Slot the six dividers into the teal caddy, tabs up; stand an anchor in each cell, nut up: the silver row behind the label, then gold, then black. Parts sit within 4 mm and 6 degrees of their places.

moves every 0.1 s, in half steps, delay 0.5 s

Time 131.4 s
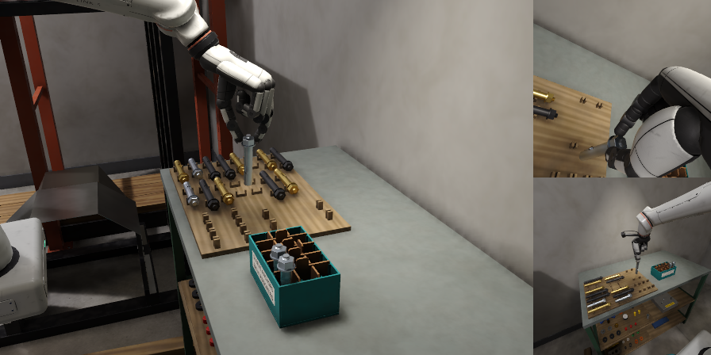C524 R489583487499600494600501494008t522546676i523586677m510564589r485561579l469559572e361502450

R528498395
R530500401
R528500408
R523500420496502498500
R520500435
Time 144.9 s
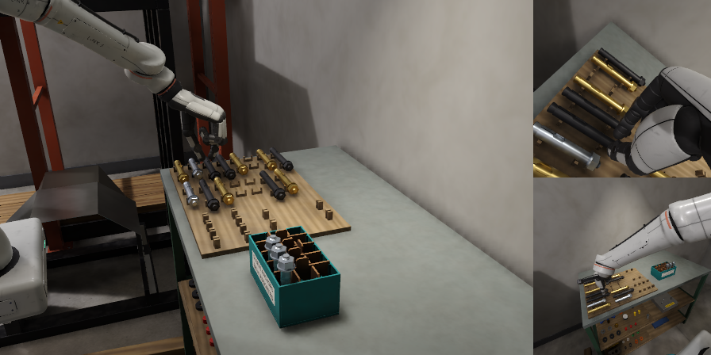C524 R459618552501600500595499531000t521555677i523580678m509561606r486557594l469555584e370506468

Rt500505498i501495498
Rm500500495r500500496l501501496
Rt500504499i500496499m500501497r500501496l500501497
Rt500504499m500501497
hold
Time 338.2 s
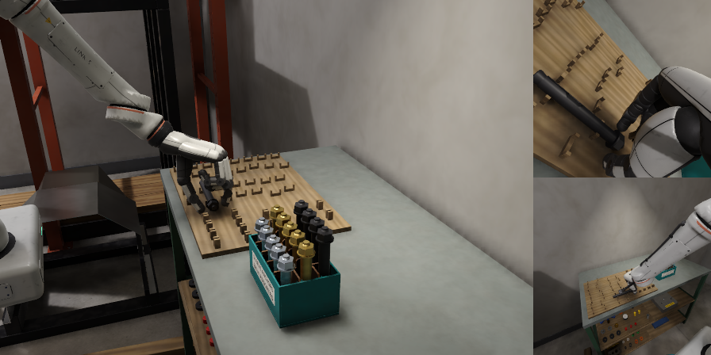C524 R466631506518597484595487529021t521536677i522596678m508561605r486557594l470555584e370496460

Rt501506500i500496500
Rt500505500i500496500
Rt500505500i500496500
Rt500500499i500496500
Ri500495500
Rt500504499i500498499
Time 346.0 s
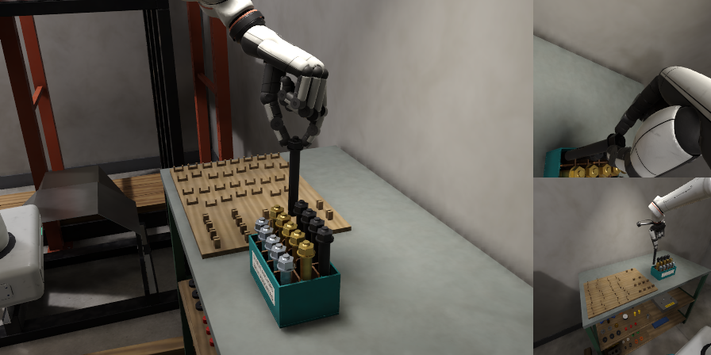C524 R511572453497598479598498479006t521548676i522588678m510564589r485562579l468560572e379497451

R494504492496500495500
R497506493496500495500
R495520494
R496536498499500498500
R499554498
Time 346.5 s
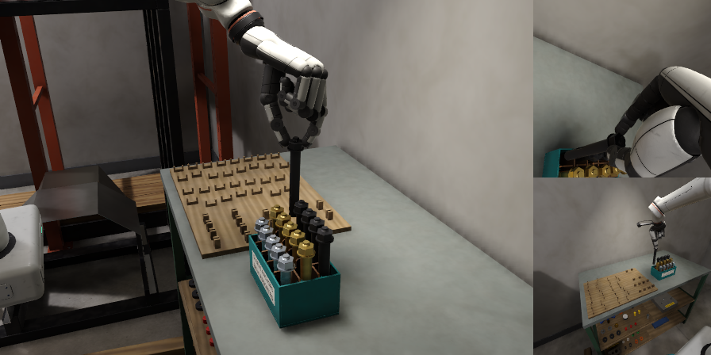C524 R511573452500598478598496479006t521548676i522588678m510564589r485562579l468560572e377497451

R499566498
R497570500
R497566500
R497550500
R496532498
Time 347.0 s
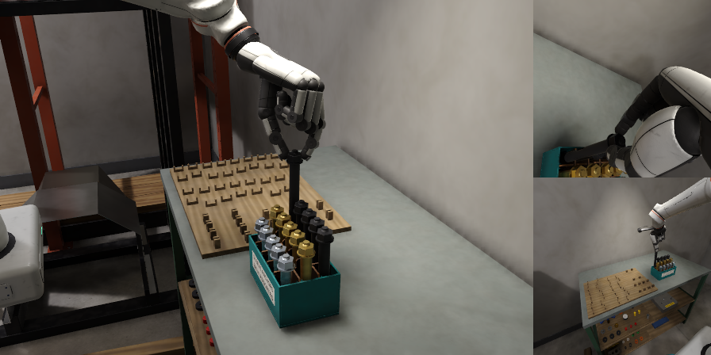C524 R511581451502597476598493479006t521548676i522588678m510564589r485562579l468560572e378497451

R496518498
R497512500
R498506501
hold
hold
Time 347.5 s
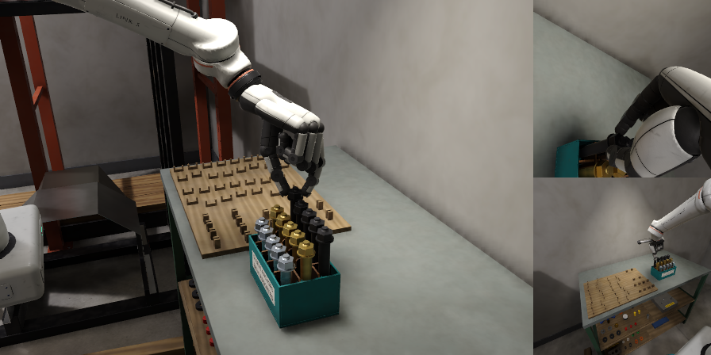C524 R511598451502597476598493479006t521548676i522588678m510564589r485562579l468560572e382498452

hold
R497500497t501507498i501494498
Rt500499500i500499500
Ri500501500
Rt500498500i500501500
Rt500498500i500502500
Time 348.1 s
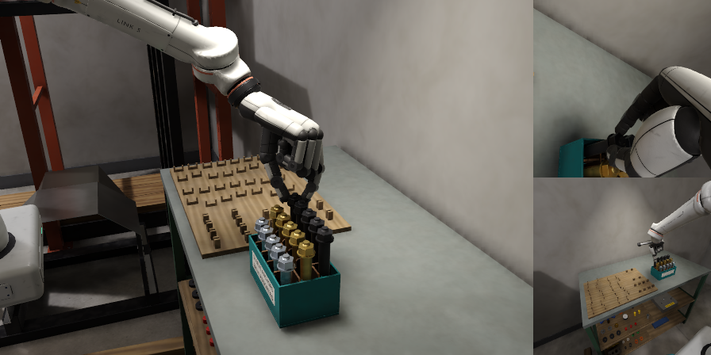C524 R511600451502597476598493479006t521548676i522588678m510564589r485562579l468560572e383498452

Rt500498500i500502500
Rt500492500i499506500m500499506r500497504l501497503
Rr500498504l500498504
Rt500494501r500497509l501497508
Rm499499509r500499505l501500505
Rt501498501l501500503
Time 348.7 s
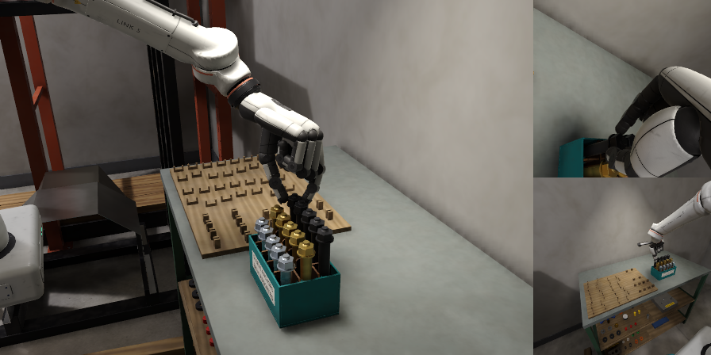C524 R511600450502597476598493479011t521545676i522591678m510564589r485562579l468560572e383498452

Rm499501505r500500503l501500502
Rm500500503l500500502
Rm500500503r500500503l500500502
Rm500500503r500500503l501500502
R497490500l501499503
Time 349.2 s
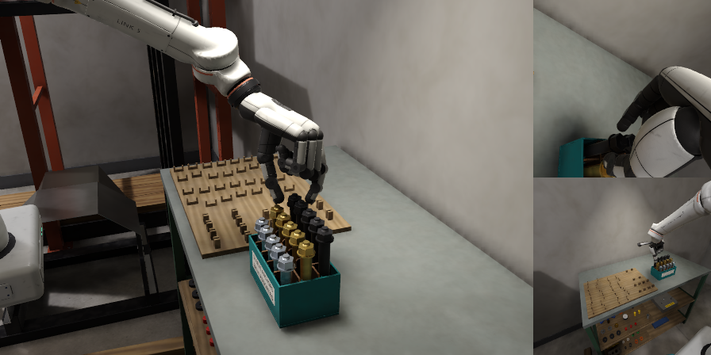C524 R511600450502597476598493479021t521537677i522597678m509561601r485558588l469557580e383498452

R498474501r500499502l501499502
R500456500t500495500i500505500m500500501
R499442498t500490500i500510500
R487438490503500500500
R470446478506498501500
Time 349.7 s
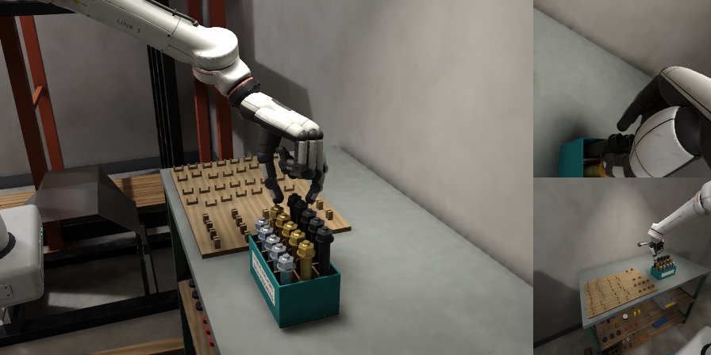C524 R511599450502597476598493479022t522536677i522597678m509562605r486558592l470556584e383498452

R449462462508494501500
R430476449510492502500
R417482439513492503500
R414482436515492503500
R413482434515492503500
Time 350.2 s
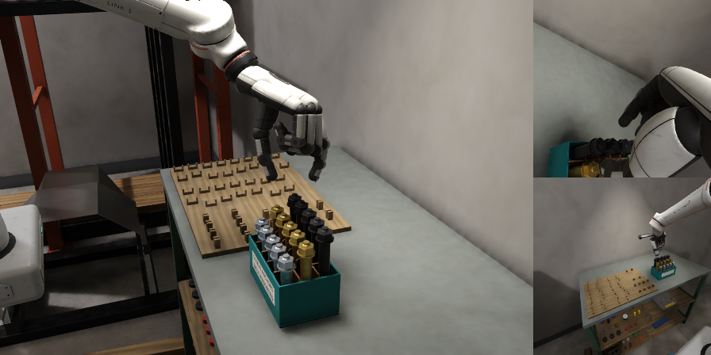C524 R508586449502598478598493480036t521527677i522607678m509562605r486557593l470555584e375496450

R413484434514492504500
R418484437512492506500
R426486444512494506500
R442490457509496505500
R462494472505496503500
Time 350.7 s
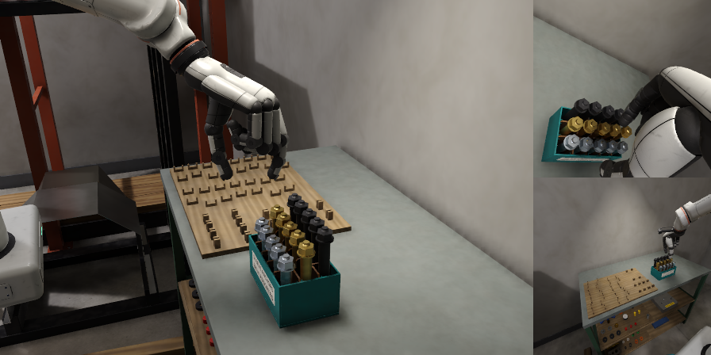C524 R487580433503599490599496488037t522526677i522607678m509562605r486557593l470555584e352493447

R479496484503498503500
hold
R499500498
hold
hold
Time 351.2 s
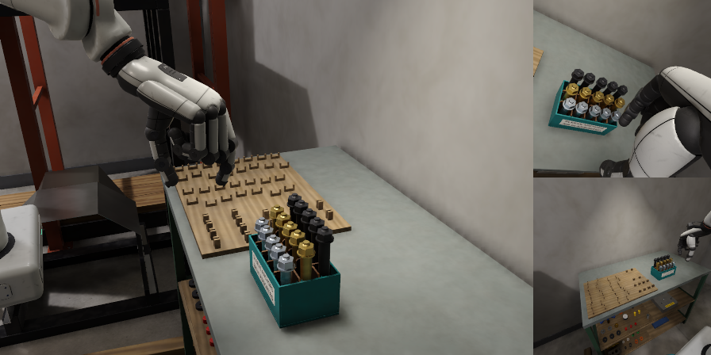C524 R469577421502600500600498494037t521526677i522607678m509562605r486557593l470555584e339494451

hold
R500500500
hold
R500500500
R500500500
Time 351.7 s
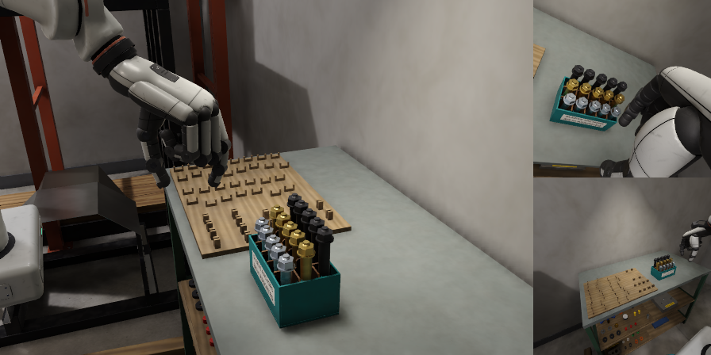C524 R468577420500600500600500494037t521526677i522607678m509562605r486557593l470555584e339494451

hold
R500500500
hold
hold
hold
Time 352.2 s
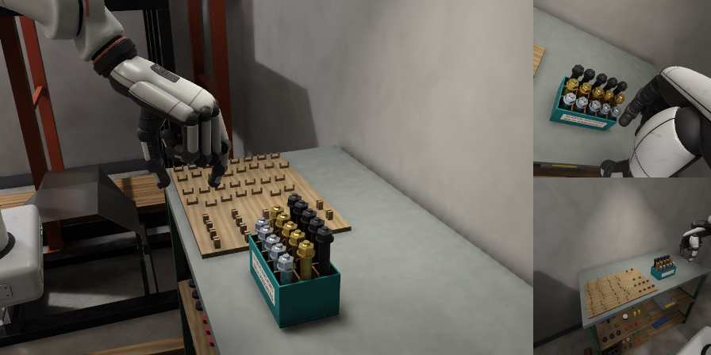C524 R468577420500600500600500494037t521526677i522607678m509562605r486557593l470555584e340494451

hold
hold
hold
hold
hold
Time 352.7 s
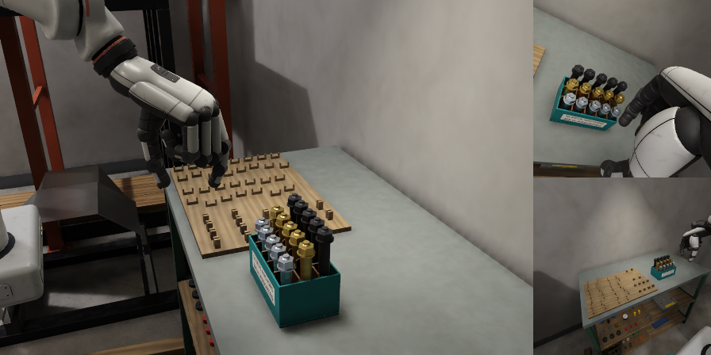C524 R468577420500600500600500493037t521526677i522607678m509562605r486557593l470555584e340494451

done
